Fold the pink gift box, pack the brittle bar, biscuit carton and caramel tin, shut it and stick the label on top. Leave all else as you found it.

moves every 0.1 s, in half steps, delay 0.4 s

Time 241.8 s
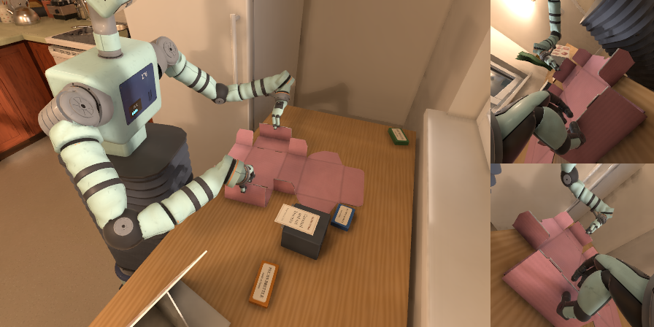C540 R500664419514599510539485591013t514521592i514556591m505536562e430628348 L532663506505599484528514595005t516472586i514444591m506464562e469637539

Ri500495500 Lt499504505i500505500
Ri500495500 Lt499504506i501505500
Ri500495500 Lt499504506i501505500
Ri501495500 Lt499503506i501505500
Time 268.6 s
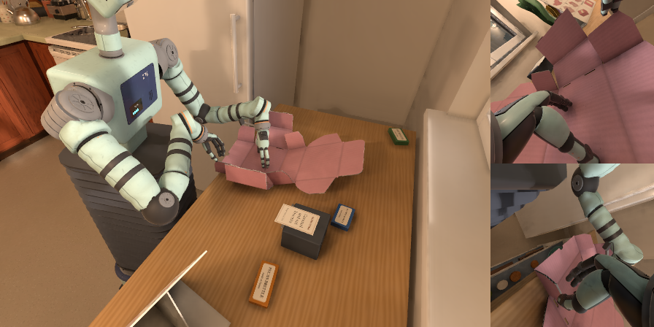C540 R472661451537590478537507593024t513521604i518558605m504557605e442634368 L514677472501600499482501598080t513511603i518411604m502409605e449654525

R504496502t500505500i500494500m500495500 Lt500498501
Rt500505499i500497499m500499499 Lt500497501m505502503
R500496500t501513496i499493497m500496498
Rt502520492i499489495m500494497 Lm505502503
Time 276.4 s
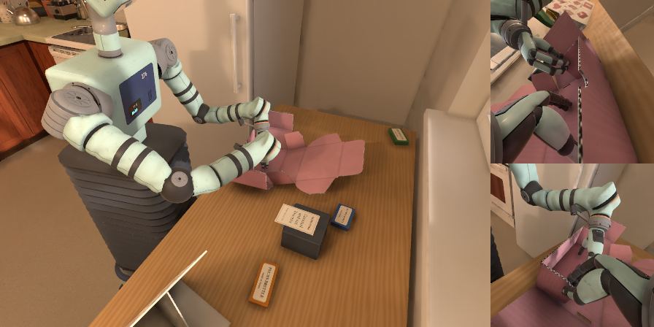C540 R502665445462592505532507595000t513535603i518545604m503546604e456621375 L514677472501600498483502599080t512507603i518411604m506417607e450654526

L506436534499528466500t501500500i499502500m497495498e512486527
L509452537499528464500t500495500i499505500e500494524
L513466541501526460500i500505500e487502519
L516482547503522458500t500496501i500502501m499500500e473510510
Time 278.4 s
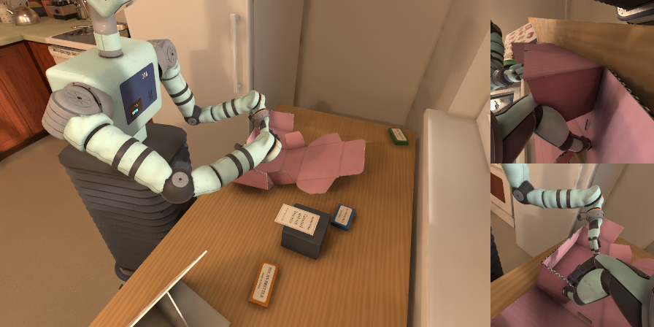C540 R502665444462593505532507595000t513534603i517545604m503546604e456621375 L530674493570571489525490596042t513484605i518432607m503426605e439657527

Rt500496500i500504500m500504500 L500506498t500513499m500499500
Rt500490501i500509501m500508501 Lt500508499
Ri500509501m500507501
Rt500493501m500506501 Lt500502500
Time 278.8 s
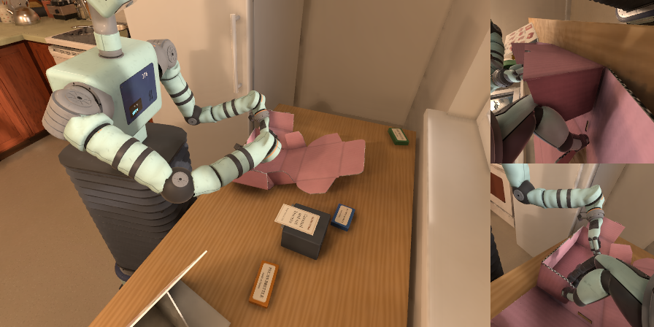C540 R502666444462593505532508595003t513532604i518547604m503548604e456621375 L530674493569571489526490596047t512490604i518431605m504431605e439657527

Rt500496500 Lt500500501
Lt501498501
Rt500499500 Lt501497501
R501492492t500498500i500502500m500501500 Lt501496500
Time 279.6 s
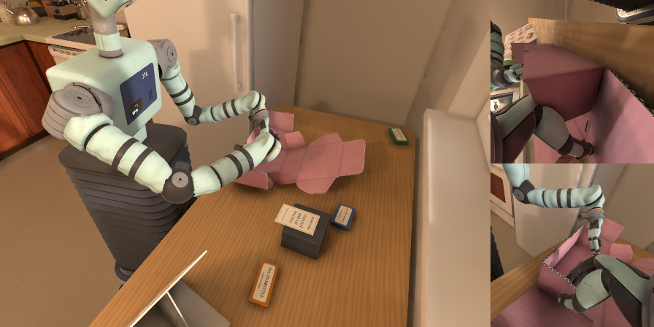C540 R502665444462593505532508595024t513521604i518557605m503558605e456621375 L530674493569571489526490596052t512495605i518430605m503430605e439657527

R548490476490500471500m500499500 Lt500498500
R548490476490500469500
R551490478488500469500
R551492478488500469500
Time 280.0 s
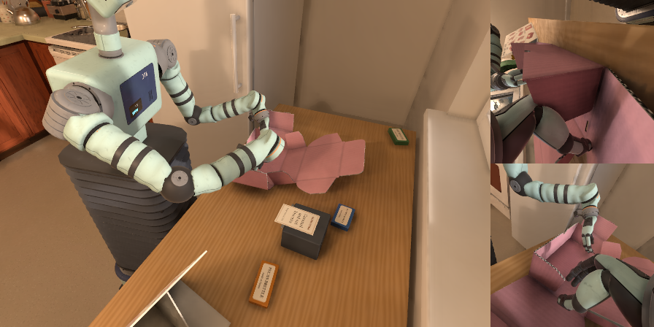C540 R510663438475597500533508594025t512521604i518558605m503558605e457618374 L530674493569571489526490596048t513491604i518430605m503430605e439657527

R548492476488500469500
R533494484492500479500
R512496493
Lt499500500
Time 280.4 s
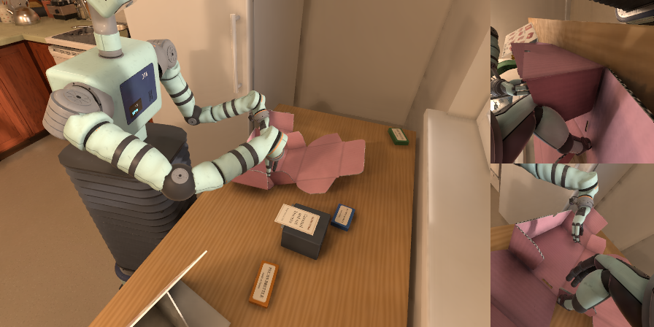C540 R523661433498600492535508593024t512521604i518558605m503557605e458616373 L530674493569571489526490596047t513490604i518430605m503430605e439657527

hold
Rt500501500 Li500501500m500501500
R502498502t500506500i500494500m500494500 Li500505500m500505500
R504498506t500507500i500493500m500495500 L502506498498498496500
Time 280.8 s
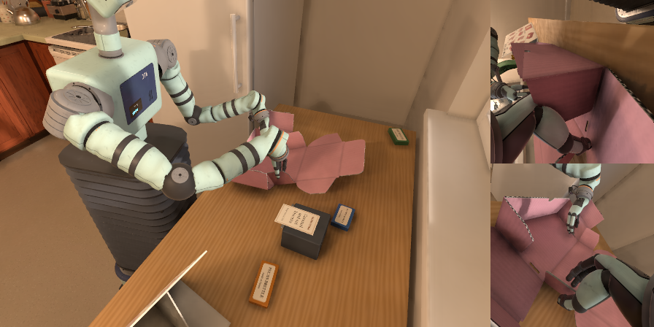C540 R527661431507599489536508593024t512521604i518558605m503557605e458616373 L530674493569571489526490596047t512490604i518430605m503430605e439657527

R505496508t501509498i499494499m500497499 Li500505500m500505500
R505496510500498498500t500501500i500498500m500498500 L502506498i500505500m500505500
Rt500503500i500496500m500496500 Lt501494500i500503500m500501500
Rt500501501 Lt501483498i500508499m500503499
Rt500503500i500496500m500496500 Lt502473494i500514497m500506498
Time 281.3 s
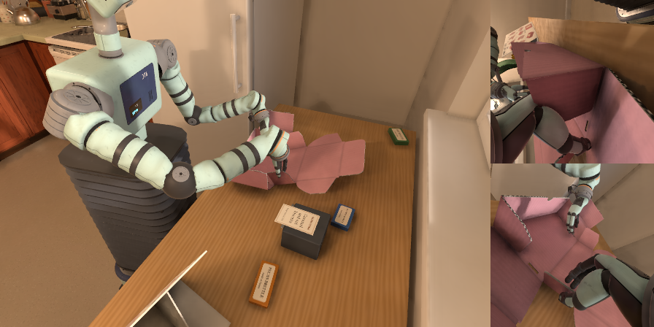C540 R528661432507599489536508593013t513527604i518552605m503553605e458615374 L531674493569571490525490596043t512490604i518435605m504435605e439657527

R500498500t500504500i500495500m500496500 Lt503472491i500516495m500508497
Rt500504500m500496500 Lt500510502i500493501m500497501
Rt500504500i500495500m500495500 Lt499517505i500489503m500497502
Rt500499500i500496500m500495500 Lt498523505
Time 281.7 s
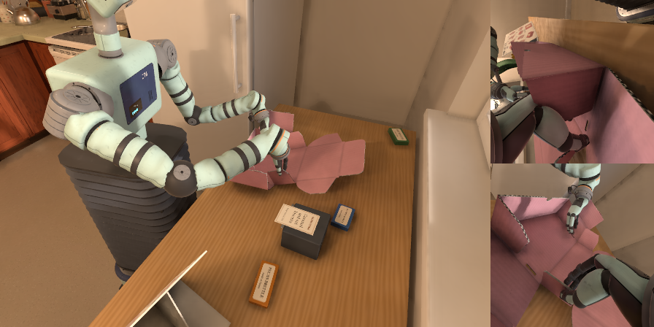C540 R528661433508599489535508593007t513529604i518548605m503549605e459615375 L531674493569571490525490596022t513477603i518444604m504439604e439657527

R489496509498500494500t501509497i499494498m501498499 Lt499513502
R474494522493500486500t502522490i498487493m501495496
R462496525493500482500t504532482i498482489m501493494
R457500519493500482500t504530483m500492495 Lt500500499
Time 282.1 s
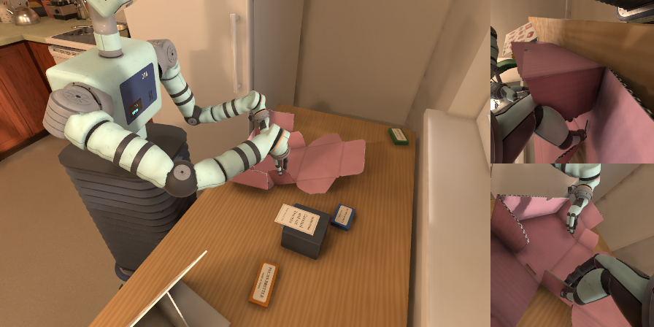C540 R529661433508599489535508593001t513531605i518544606m503545606e459615375 L531674493569571490525490596031t513483605i518440605m504439605e439657527

R457504515493500480500t505528484i501480489 Lt500498499
R457510515495500480500t504527485 Lt501500499i500502500m500501500
R459518517495500482500 Lt501499500i500507500m500507500
R461524515493500482500 Li500513500m500512500
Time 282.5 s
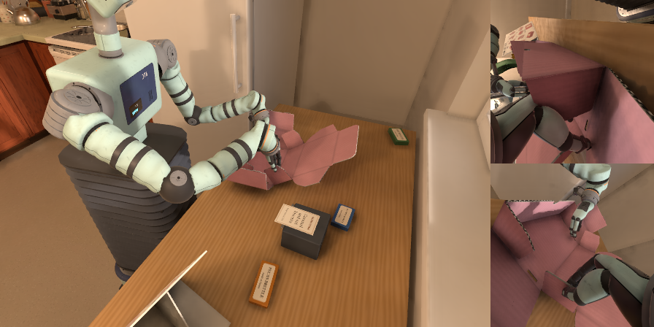C540 R522660437520596483536509593000t513534603i516544605m504544604e455618370 L531674493569571490525490596038t512490605i518439606m504439605e439657527

R463530513491500483500 L502506498t500497500i500506500m500505500
R469536510493500482500 Lt501489499i500503498m500499499
R479528508495500488500m501494498 Lt502480496i500505496m500498498
R492516501 Lt503472492i499511494m500503497
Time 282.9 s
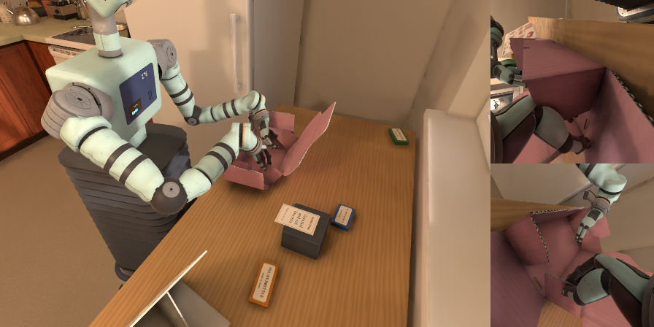C540 R513663440535591479538507592000t513534603i518544605m503543603e450624368 L531674493570571490525490596031t512489605i518445606m504445605e439657527

Lt502475491i499512495m500506497
Lt502479491i499512495m500509497
Lt501485494i500513496m500508499
Li500514495m500506499
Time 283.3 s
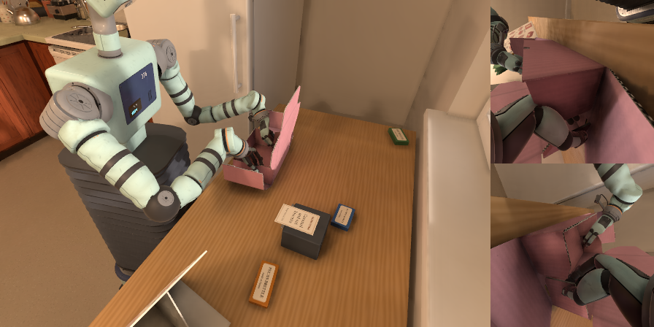C540 R509667442544586475538507592000t513534603i518544605m503543603e446630368 L531674493569571490525490596009t514471602i517453602m504447603e440657527

Lt502485493
Lt501482491
Lt501481491m500501500
hold
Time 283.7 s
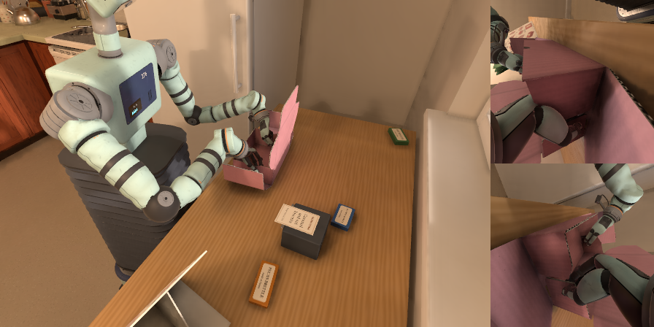C540 R509667442544586475538507592000t513534603i518544605m503543603e446630368 L531674493569571490525490596000t514467601i520457603m503455602e440657527

R500498500500500500500
hold
hold
hold
hold
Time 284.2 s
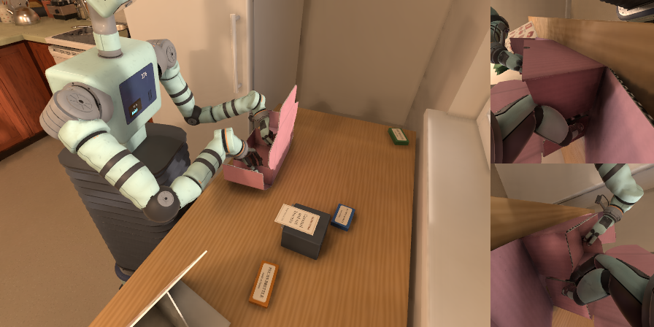C540 R508667442545586475538506592000t514534603i518544605m503544604e445630368 L531674493570571490525490596000t515468602i521458602m503455602e439657527

Rt501514494i499489495m501497499
Rt501500500i500499500m500499500 Lt502481490i495512493
Rt500499500i500501500m500501500
Rt500499500i500502500m499502500
Rt500499500i500502500m500503500
Rt500498500i500503500m500503500
Rt499491500i500510500m500509501
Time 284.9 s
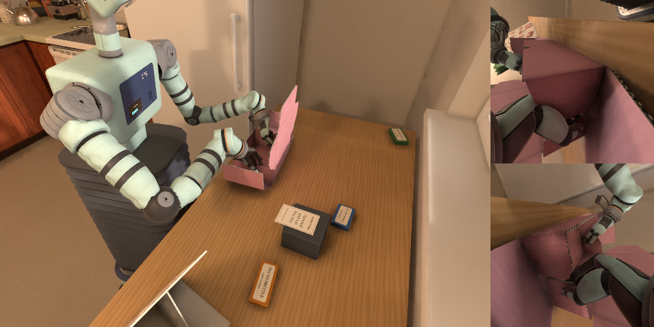C540 R508667442544586475538506592000t514533604i518545606m503544604e446630368 L531674493570571489525490596000t515467601i520457602m503455602e439657527

Rt499488500i500512500m500511501
Rm501510501
hold
Rt500499500
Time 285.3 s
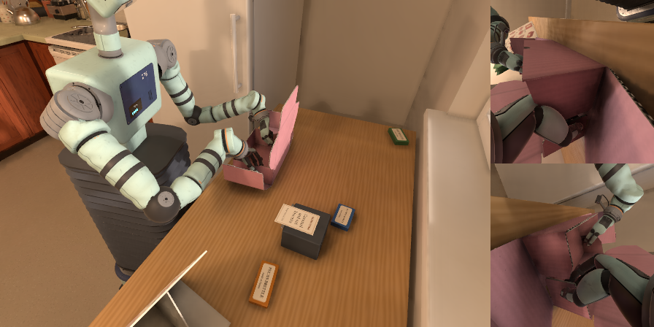C540 R509667442544586475538507592005t514530604i518548605m502547604e446630368 L531674493570571489525490596000t515467601i518457602m503455602e439657527

Lt502482492m501502499
R500492498
R499482492500500502500
R495460486502500504500t500498501i499502500m500503500
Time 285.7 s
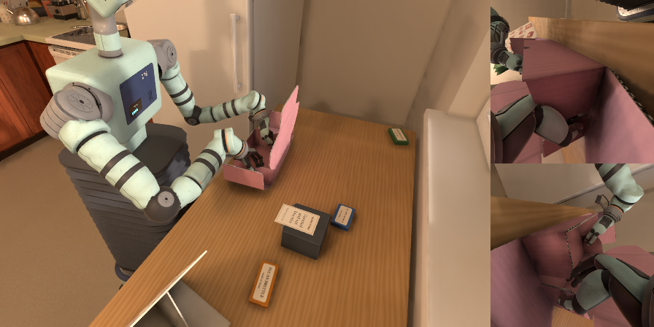C540 R509667442544586475538507592026t513520604i518559606m503558605e446630368 L531674493570571489525490596000t515467601i518457602m503455602e439657527

R491426485506504504500
R485414481517510507500t500498500m500502500
R478426476529516514500
R474436472538522519500
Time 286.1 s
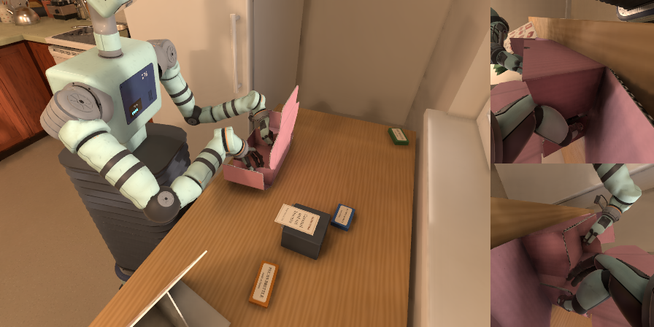C540 R508664441543587476538507592026t513520604i518559606m503559605e446628366 L531674493570571489525490596000t514467601i518457602m504455602e439657527

R474442470540524519500
R472452450537524515500
R468466418535526511500
R463496402536522505500t500499500i500501500m500501500
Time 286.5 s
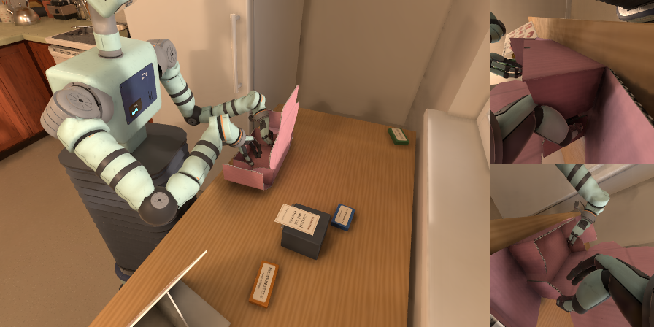C540 R504648436535593487546495588030t513518604i517561606m503561605e444623357 L531674493570571489525490596000t514467601i518457602m504455602e439657527

R463536404538510503500e363530440
R473544428530502500500e389524464
R490522467516502499500
R500506494504502500500
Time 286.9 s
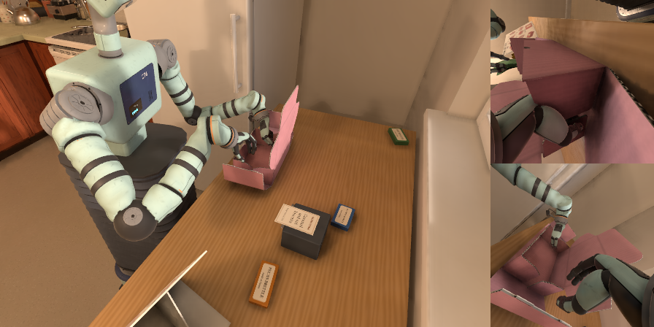C540 R497639423525596509563477574031t513518604i517561606m503561605e427624343 L531674493570571489525490596000t514467601i518457602m504455602e439657527

hold
hold
hold
hold
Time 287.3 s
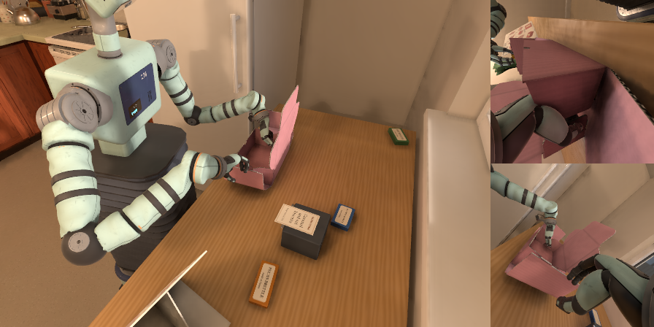C540 R492645411525593526565464567032t512517604i517562606m503562605e413627338 L531674493570571490525490596000t514467601i518457602m504455602e439657527

R500498504
hold
Lt503482491
hold
hold
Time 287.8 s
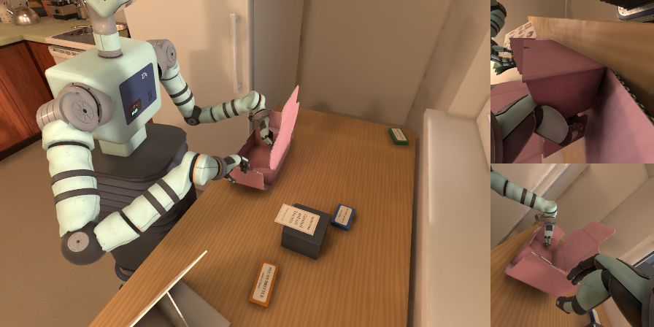C540 R492645411525593526565464567032t512517604i517562606m503562605e413627338 L531674493570571490525490596000t514467601i518457602m504455602e439657527

R500522502508496493500t500497500i500502500m500502500
R500548504513492487500
R500556504515490485500
R500552506515490485500t500498500i500502500m500502500
R505530518511492489500t500495500i500505500m500505500
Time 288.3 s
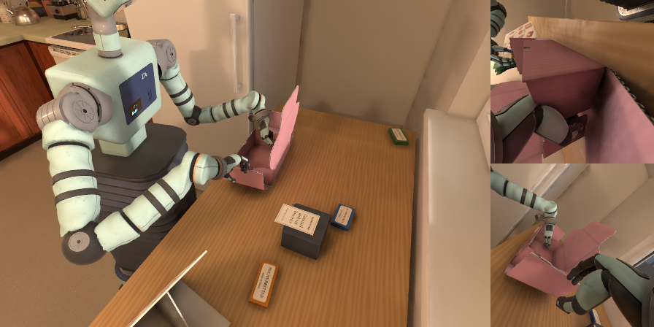C540 R492648412527592528564461567033t512517604i517562606m503562605e411629339 L531674493570571490525490596000t515467601i518457602m504455602e439657527

R512504529508492493500
R515492535506490496500
R515490539506490498500m500502500
R517484547504490498500t500498500i500503500m500502500
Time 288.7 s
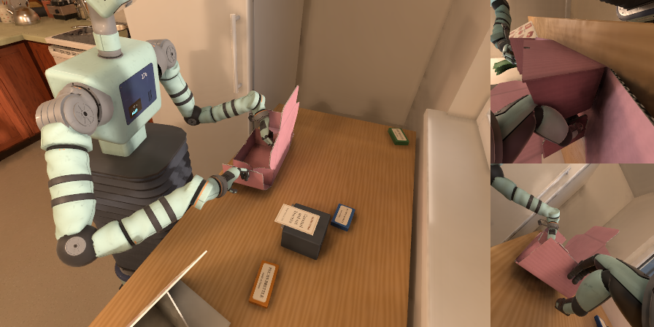C540 R493658414533585540554448566039t512513604i517565606m503565605e406634342 L531674493570571490525490596000t515467601i518457602m504455602e439657527

R520478559504492496500m500502500
R523480564504492496500t500498500i501504499m500502500
R523488566504490498500t501498500i501504499m500502500
R523498561502492500500t501498500i501505499m500502500 Lt504482491i499514492
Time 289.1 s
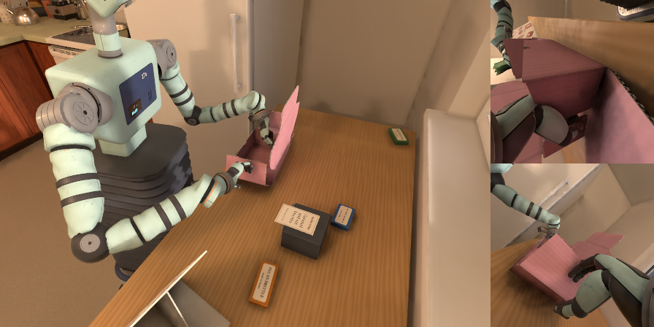C540 R497656423532583546548444567046t512510604i517568606m503569605e413636346 L531674493570571490525490596000t515467601i518457602m504455602e439657527

R520504555498494500500t500498500i500504500
R517508547492494503500t500498500i500504500m500502500e537504533
R513512539487496509500i500501501e538496529 Li500513493m500501500
R510516529481498511500t500499500i500499500
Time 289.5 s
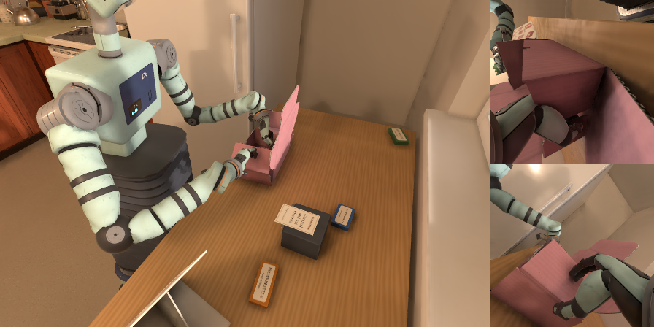C540 R502654437531581550542441569052t513508604i518572605m503571605e423638354 L531674493570571490525490596000t515467601i518457602m504455602e439657527

R510520523477498512500i500498500
R507520518473496514500i500498500
R505518512471494516500t500501500i500497500m500498500
R505520508475496514500t500508500i500494500
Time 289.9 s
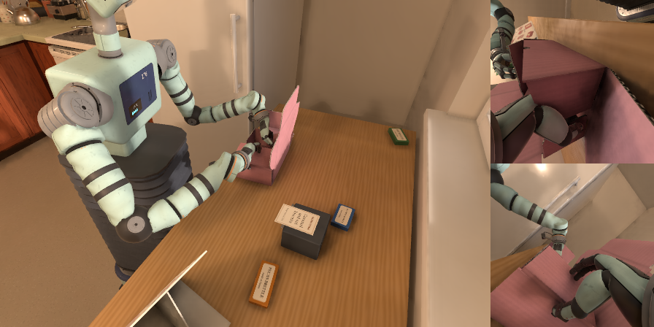C540 R505657445524587543543450576056t513506604i518575605m503574605e432637360 L531674493570571490525490596000t515467601i517457602m504455602e439657527

R502522504479498512500t500509500
R500520500484500507500m500497500
R500518500490500505500t501508500i500497500m500496500
R500518500492500505500t501507500i500496500m500496500
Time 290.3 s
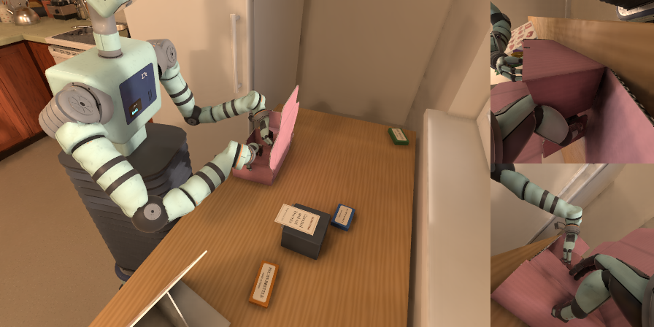C540 R506662447514596526544471585054t512506604i518571605m503573605e441632364 L531674493570571490525490596000t515467601i518457602m504455602e439657527

R500518500494500502500t501507500i500496500m500497500 Lt503483492i499514492
R498514500t501507500i500496500m500497500
R498512498t501508499i500496500m500497500
R498512498t501509499i500495500m500497500
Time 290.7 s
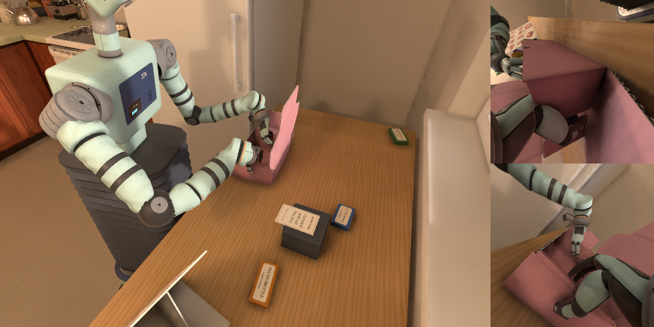C540 R506666447509598517545481587045t512511604i518568605m503569605e444630365 L531674493570571490525490596000t515467601i518457602m504455602e439657527

R498510498t501510499i500494500m500496500
R498510498t501510498i500494499m500496499
R500512498500500502500t501511498i500493499m500496499
R500508498498500502500t501512498i500493499m500496499
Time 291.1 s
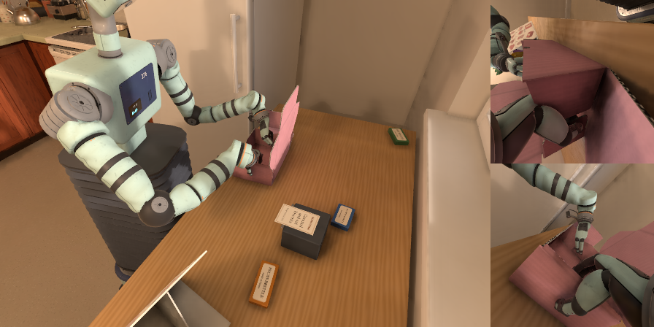C540 R505669446509598516545482587038t513515604i518564605m503566605e443631365 L531674493570571490525490596000t515467601i517457602m504455602e439657527

R498504500496500502500t501512498
R498506500494500502500t501512498i499493499m500496500
R498506498494500502500t501513497i499491498
R498506498496500502500t501513497i499490498m500495499
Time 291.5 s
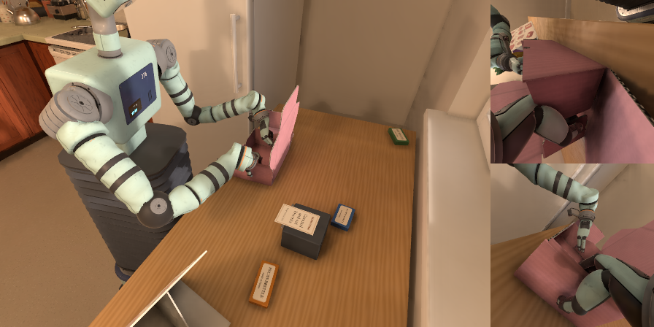C540 R505671445508599515545483588028t513520603i518559604m503562604e443631365 L531674493570571490525490596000t515467601i517457602m504455602e439657527

R498506498494498502500t501514497i500489498m501494499
R500510498490496505500t501514496i500488497m501493498
R500514498486494507500t501514496i500487496 Lm500502498
R498516500483494509500t501515495i500487496m500494498
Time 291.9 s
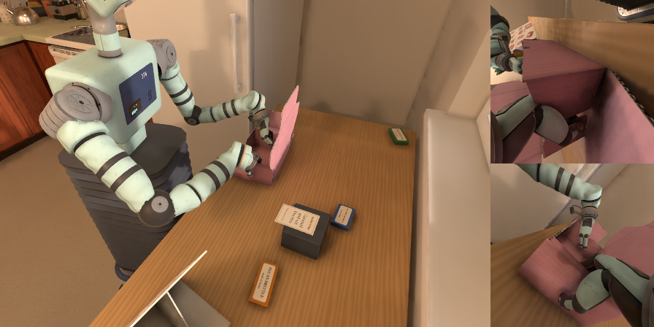C540 R504671444506599511546488588023t513524603i517558604m503560605e444630365 L531674493570571490525490596000t515467601i517457602m504455602e439657527

R498516500485494509500
R500512500490496505500t501516495i500490497m500496499
Rt501516495i499490497m500496500
Rt501517494i499489497
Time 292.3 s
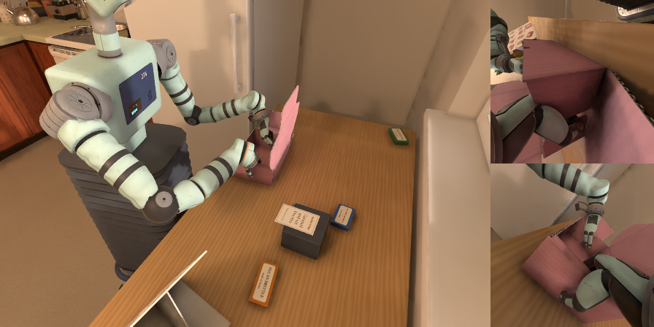C540 R504673443501600501543499590014t513527602i518553603m504555603e448627367 L531674493570571490525490596000t515467601i517457602m504455602e439657527

Rt502519493i499488496m500495499
Rt502520492i500487496
Rt502521492i500487496m500495499
Rt502522491i500486496
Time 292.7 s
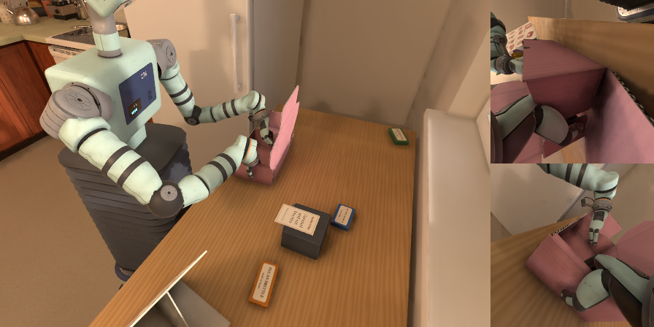C540 R504673443499600497542503591011t513529602i517551603m504553603e449626368 L531674493570571490525490596000t514467601i517457602m504455602e439657527

Rt502523490i499486495m500495498
hold
R498510502t502524489i498486494m500495498 Lm499501500
R498512502t502525488m500495498 Lt503486494i500512493
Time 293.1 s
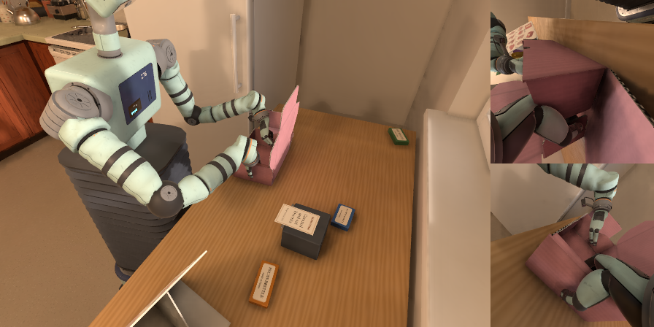C540 R504673443499600497542503591008t513530603i518550604m504551603e449626368 L531674493570571490525490596000t514467601i517457602m504455602e439657527

R500520502t502522490i499488495m500496498 L502502498498502496500t503490496i500510495m500499501
R500528502t502517493i500491496m500498499 L502498496498504498500t502493498i500508496m500498501
R500530502t502515495i500494498m500500501 L502496496498506498500t502495498i500507497
R500528502t502513496i500496499m500501501 L502494496t501496499i500506498
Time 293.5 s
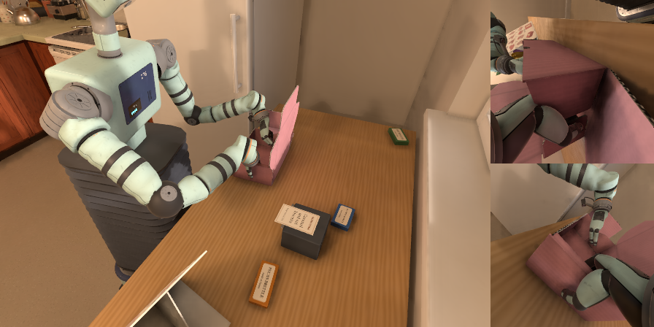C540 R504673443499600497542503591007t513530602i517549603m503551603e449626368 L531674493570571490525490596000t514467601i517457602m504455602e439657527

R498524502t502511496i500496499m500501501 L500494498500502498500t501496499i500505498
R498528500t502511496i500497499m500501500 L500496498500502498500t500497499
R498532500t501510497i500499500 L500498500t500492498i500508497m500503500
R498534500m500501500 Lt501492498
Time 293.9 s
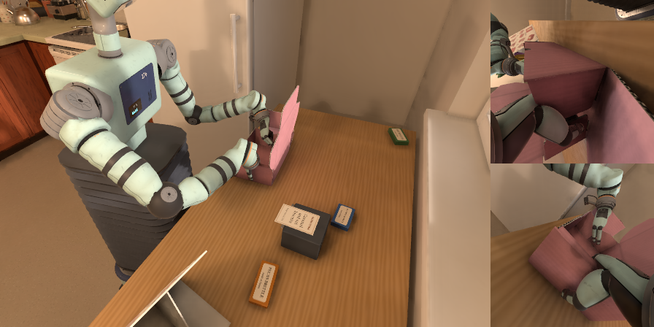C540 R504676443499600497541503591007t513529603i517548603m503550603e448627369 L531673492570571487528490596001t516469602i517457603m504453603e440657528

R498532500t501510497 Li499507498
Rm500501501
Rt502510497i500501500
hold
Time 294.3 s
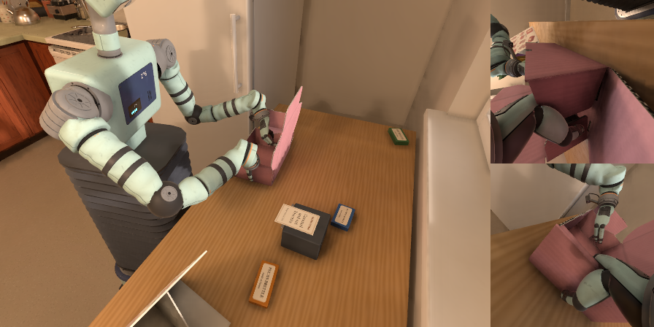C540 R504677443499600496542504591008t512528603i517546603m503551603e449628370 L531673492570570486529490595000t514470603i518458603m504455603e440657528

Li500506497
hold
Rt501510497 L504500500
hold
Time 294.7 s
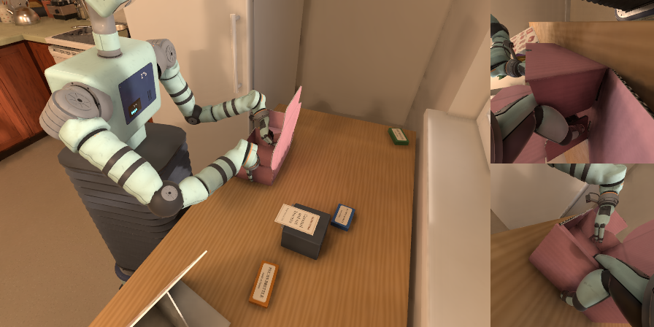C540 R504678443499600496542504591009t513528603i517546603m503551603e449628370 L530673492570570486529490595000t515470603i517458603m504456603e440657528

L504500502
hold
hold
R496526498
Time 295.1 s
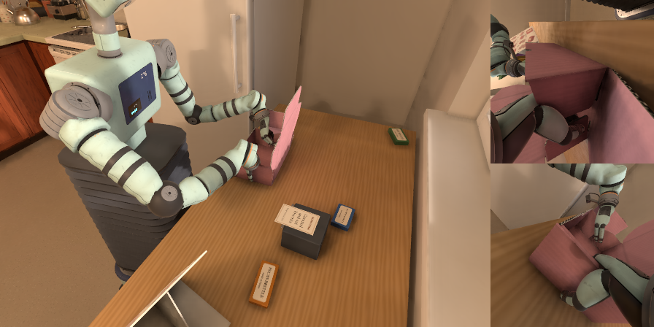C540 R504678443499600496542504591009t513527603i517547602m503551603e449628370 L531673492570570486529490595000t515469603i517458603m504456603e440657528

R496514498t502517494i500497499m500499500 Lt501486495i499510495m500502500
R496502498t503522491i500493497m500497499 Lt502481492i499513493m500504499
R498490498
R498482498t503523491i500491497m500496499 L500498498t502480491i501515492m500505498
R497482490i500490496m500497499 L499498488i499516492
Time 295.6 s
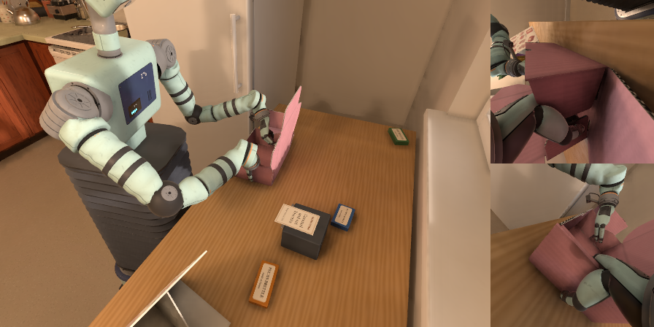C540 R504678443499600496542504591009t512528603i517547603m503551603e449627370 L531673492570570486529490595000t515469603i517458603m504456603e440657528

R501488480t503523490i499489496m500496499 L498498478
R503492466 L501498464e509498489
R505494454i499489495 L506498451e516496493
R506496447 L508498445e517498485
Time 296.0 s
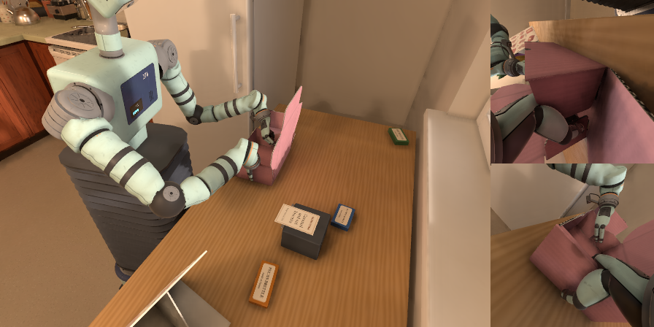C540 R505676443498600495541505591005t513530603i518547603m503548603e449626368 L532673492570570486529490595000t515469603i517459603m503458603e441657528

R508498445t503524489i500489495m501498499 L508498445t502478490m501503499e519496485
R508496447 L506498447e520494493
R507496453 L505498454e517496489
R503496466 L503500466
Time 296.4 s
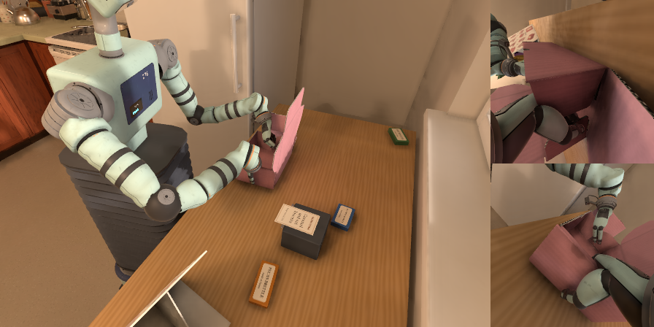C540 R506675434499600495541505591005t513530604i517546603m503547603e446625362 L533673483570570487529490595000t514469603i517459604m503458603e443656525

R502496478 L502498476
R499496490
hold
L498498500
